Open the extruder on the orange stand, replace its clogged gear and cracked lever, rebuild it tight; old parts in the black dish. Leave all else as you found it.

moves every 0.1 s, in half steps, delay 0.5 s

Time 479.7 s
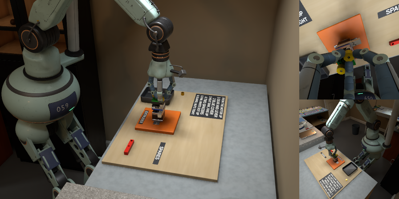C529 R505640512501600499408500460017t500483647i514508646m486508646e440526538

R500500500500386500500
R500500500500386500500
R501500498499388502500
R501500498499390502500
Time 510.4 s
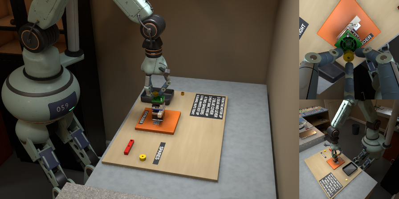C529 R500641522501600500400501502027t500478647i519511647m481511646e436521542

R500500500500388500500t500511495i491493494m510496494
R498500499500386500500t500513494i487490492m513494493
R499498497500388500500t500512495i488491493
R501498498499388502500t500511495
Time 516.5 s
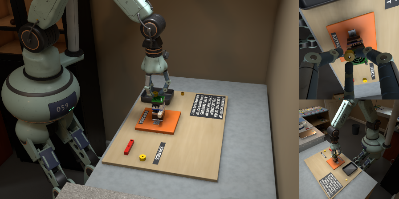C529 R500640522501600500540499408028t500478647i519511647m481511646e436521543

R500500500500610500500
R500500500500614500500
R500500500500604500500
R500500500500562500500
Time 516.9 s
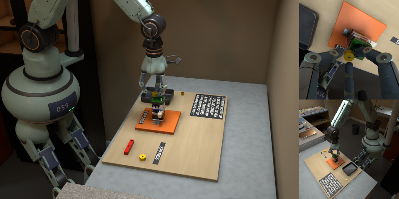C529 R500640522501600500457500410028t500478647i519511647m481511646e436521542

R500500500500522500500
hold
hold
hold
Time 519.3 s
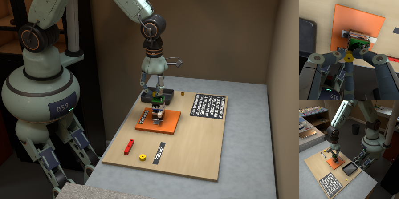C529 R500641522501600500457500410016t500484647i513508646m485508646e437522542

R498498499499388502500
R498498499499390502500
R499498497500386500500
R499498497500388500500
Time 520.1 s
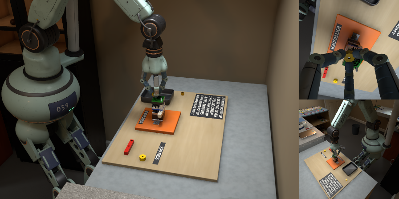C529 R500640522501600499595499470016t500484647i514508647m486509646e436521543

R501498498500388500500
R500498500500386500500t500511495i486491492m512491493
R500498500500386500500
R500498500499390502500
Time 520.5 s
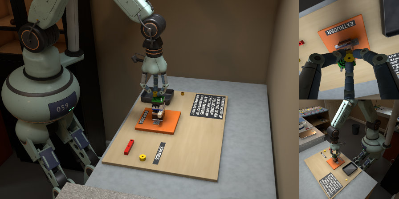C529 R500640522501600499585500552016t500484647i514508647m486509646e437522542

R500498500499390502500
R500498500500388500500
R500498500500398500500
R500498500500436500500
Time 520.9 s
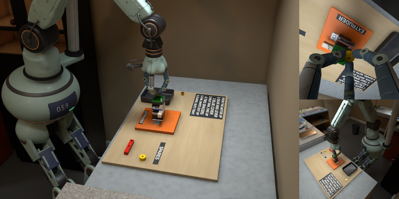C529 R500640522501600500516500599016t500484647i514508647m486509646e436521542

R500498500500476500500
hold
hold
hold
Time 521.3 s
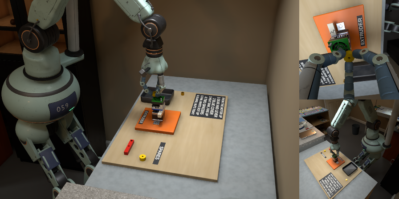C529 R500640522500600500445501583016t500484647i513508646m485508646e437522542

hold
hold
R500496500
Ri488491492m513493493
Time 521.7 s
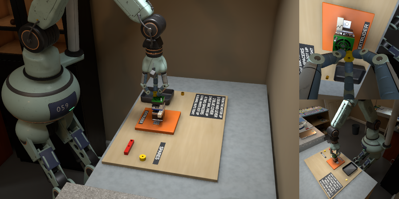C529 R500640521501600499417501556016t500484647i513508646m485508646e437522542

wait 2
R500498500500504500500t500506498i493495497m507496497
R500498500500508500500t500499500i499500500m500499500
R500498500500518500500t500498500i502501500m498501500
R500498500500532500500t500496500i503502500m496501500
R500500500500564500500t500496499i503502499m496502499
R500500500501594498500i503502500m497501500
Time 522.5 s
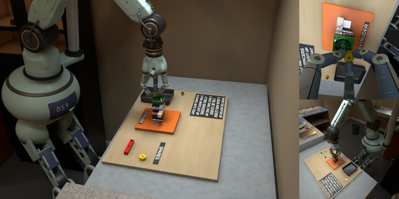C529 R500640522501600499417501556016t500484647i514508646m486508646e436521542

R500500500501608498500t500498500m499501500
R500500500500610500500
R499502502500608500500
R499500502500608500500
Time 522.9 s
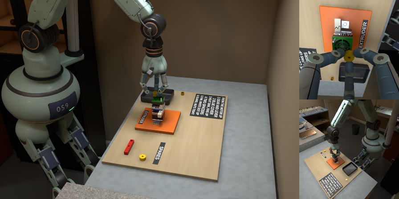C529 R500640522501600499426501567021t500481647i516509647m483510647e436521543

R500500500500610500500
R500500500500610500500
R500500500500612500500
R500500500500612500500
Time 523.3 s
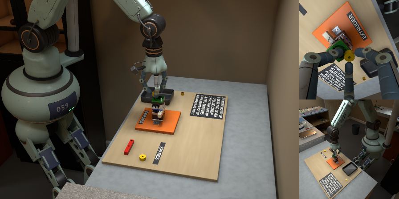C529 R500640521501600500495500600027t500478647i518511647m481511646e436521542

R500500500501612498500
R500500500501610498500
R498500499500610500500
R500500500500610500500
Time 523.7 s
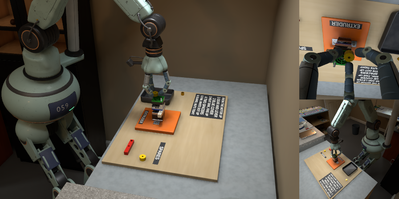C529 R500640522501600499562500578028t500478647i519511647m481511646e436521543

R500500500501610498500
R500500500501612498500
R500500500500612500500
R500500500500610500500
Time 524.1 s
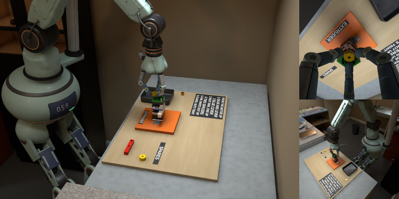C529 R500640522501600500600499495028t500478647i519511647m481511646e436521543

R500500500500612500500
R500500500501610498500
R500500500501610498500
R500500500500612500500
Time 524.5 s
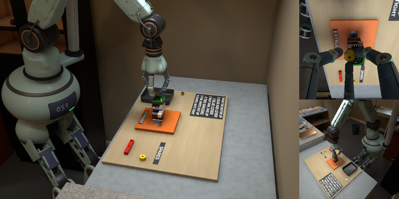C529 R500640522501600500562499422028t500478647i519511647m481511646e436521543

R500500500500608500500
R500500500500612500500
R500500500500612500500
R500500500500602500500
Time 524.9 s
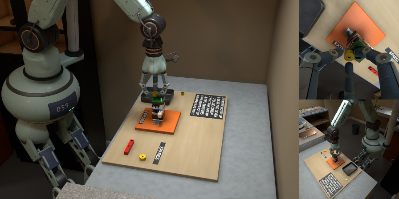C529 R500640522501600500484500401028t500478647i519511647m481511646e436521543

R500500500500562500500
R500500500500522500500
hold
hold
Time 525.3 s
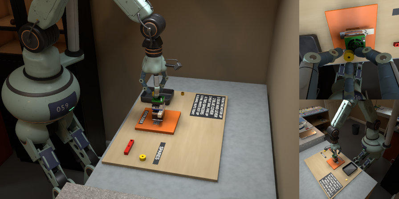C529 R500640522501600500415501447028t500478647i519511647m481511646e436521542

hold
hold
hold
R500502500
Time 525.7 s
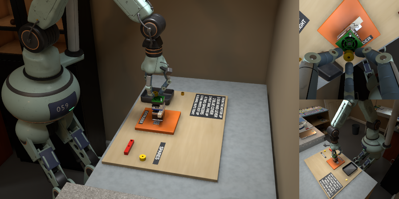C529 R500640522501600500400501494028t500478647i519511647m481511646e436521542

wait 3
R500500500500496500500t500506500i495497500m504498500
R500500500500492500500
R500500500500484500500t500506500i495497500m504498500
R500500500500468500500t500501499i495497499m504498500
R500500500500436500500t500502499i498499499m500499500
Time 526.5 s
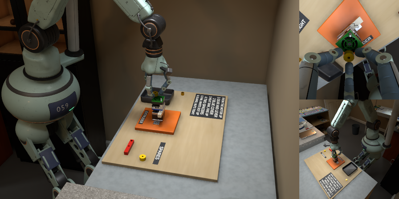C529 R500640522501600500400501493028t500478647i519511647m481511646e436521542

R500500500500406500500t500507497i494496496m505497497
R500500500500392500500t500511496i489492494m510495495
R500500500500388500500t500513495i486490492m514493493
R500498500500390500500t500512494i487490492
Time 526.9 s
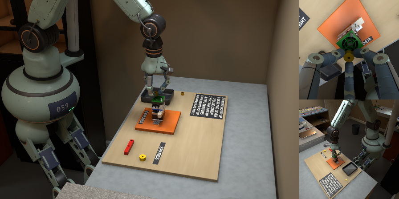C529 R500640522501600500401501487020t500482647i515509647m484509647e436521542

R500498500500390500500m513494493
R500498500500392500500
R498498499500388500500
R498498499500388500500
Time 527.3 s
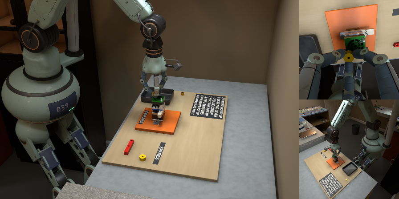C529 R500640522501600500429501430017t500483647i513509647m485508646e436521542

R498498499499388502500
R498498499499388502500
R500498500500388500500
R498498499500390500500
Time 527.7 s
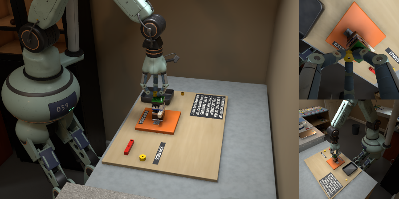C529 R500640522501600500504500400016t500484647i513509646m486508646e436521542

R498498499500390500500
R500498500500388500500t500511495i487489492
R500498500500390500500
R500498500498390499500
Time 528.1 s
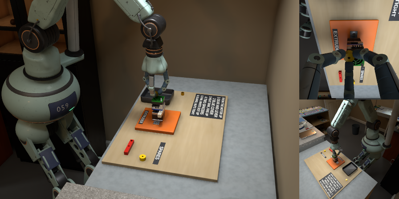C529 R500640522501600500577499437016t500484646i513509647m486508646e436521542

R498498499497388501500
R498498499499388502500
R500498500499390502500
R500498500500390500500
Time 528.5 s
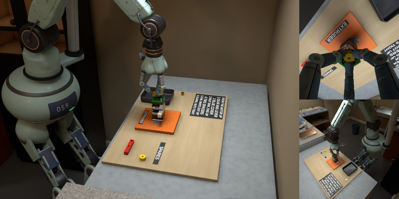C529 R500640522501600500599499516016t500484646i513509647m486508646e436521542

R500498500500388500500
R500500500500390500500
R500500500500390500500
R500500500500388500500
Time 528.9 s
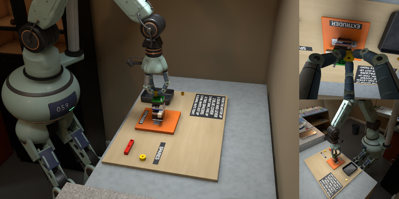C529 R500640522501600500554500584016t500484646i514508647m486508646e436521543

R500500500500398500500
R500500500500438500500
R500500500498478499500
Rt500509496i489491493m510494495
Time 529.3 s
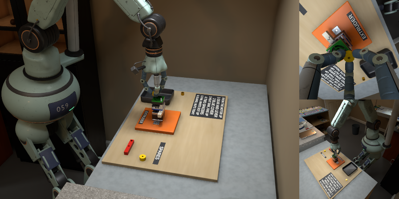C529 R500640522501600500473501596016t500484646i514508647m486509646e436521543

Rt500508497i491492495m508496496
hold
R500498500
R500494500
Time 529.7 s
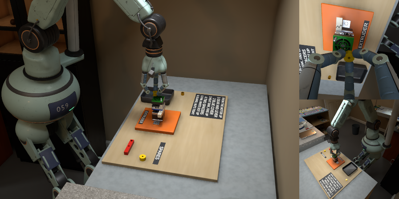C529 R500640522501600500418501557016t500484646i514508647m486509646e436521542

R500492500
R500492500
R500492500
R500490500
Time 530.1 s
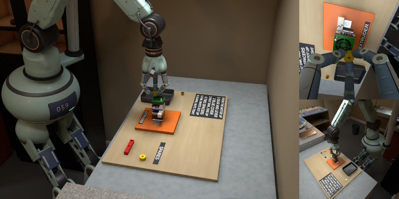C529 R500640522502600499417502555017t500483647i514508647m486509646e436521543

R500488500
R500490500m507495496
hold
hold
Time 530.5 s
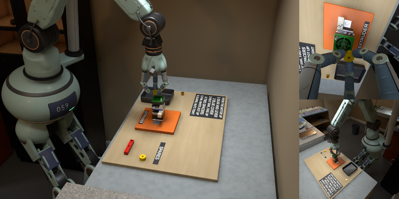C529 R500639522502600499417502555017t500483647i514507647m486509646e435521543

hold
R500490493502508501500
R498480485502516501500
R495480464500528500500
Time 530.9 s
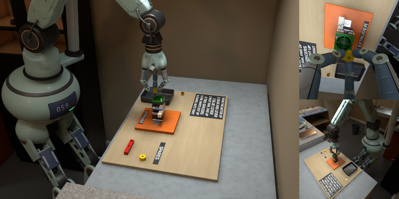C529 R500636522502600499417502555017t500483647i514507647m486509646e434520543

R490488444500538500500
R490504425500550500500
R489520413499558502500
R487534409499562502500
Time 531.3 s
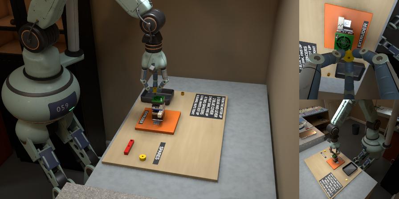C529 R500635521501600500418501557017t500483647i514507647m486508646e434520543

R486542413500564500500
R486552420500562500500t500510496i489492494m508494496
R489560424498562499500t500511495i487491493m510494495
R492568434497556501500t500512494i486491492m511493494
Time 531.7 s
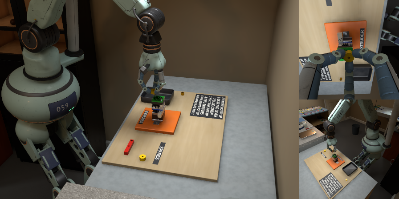C529 R498633510501600500437501578017t500483647i514507647m486508646e433520539

R492574445499550502500
R493572462498540499500i487490492
R496562481498528499500
R498548492498516499500
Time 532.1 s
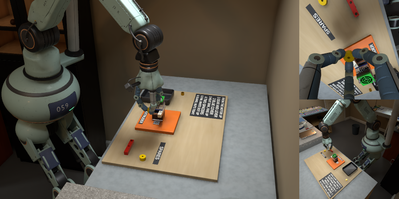C529 R495642490500600501481499598016t500483647i514507647m486508646e437528529

R500532496498508499500t500508497i491492495m507496497
R500524500500504500500
R500518500t500509496
R500512500
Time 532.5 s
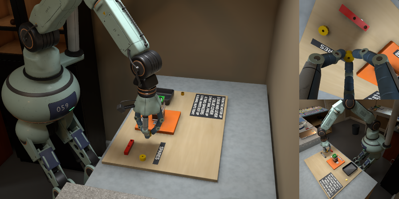C529 R493658478500600500519500598016t500484647i513508647m486508646e442538519

hold
hold
Rt500507497i493494496m506496497
R500498500t500502499i498498499m502499499
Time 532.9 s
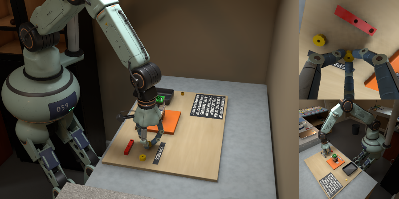C529 R493666477500600500528500596017t500483647i514508647m486508646e445543517

Rt500499500i501501500m499501500
R500498500t500497500i503501500m497502500
R500488500t500495500i504502500m496502500
R500476500
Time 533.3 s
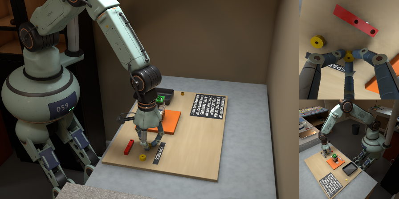C529 R493668477500600500528500596017t500483647i514508647m486508646e445544516

R500472500i503502500m499501500
R500476500m499500500
R500484500t500500499
hold
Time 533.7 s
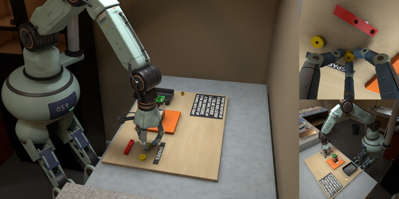C529 R493667477500600500528500596021t500481647i515509647m484509646e445544516

hold
hold
Rm500501501
Rt500492503i507504502m493505503
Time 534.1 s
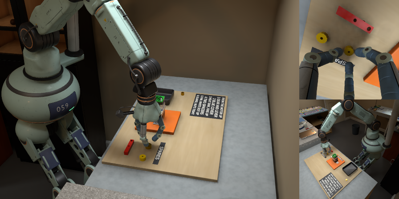C529 R493661477501600500528500596028t500477647i519511647m481511646e443541518

Rt500474506i524514505m476514506
Rt500455504i540524503m459523503
Rt500455498i542525497m457525497
Rt500467494i530517494m470517494
hold
Ri506503498
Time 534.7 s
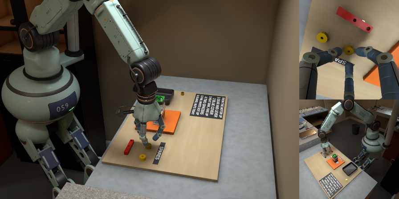C529 R493661477500600500528500596038t500473648i523513648m477513649e443540518

hold
hold
R501484503t500506501i495497500m505497500
R504464509t500513500i489494500m510494500
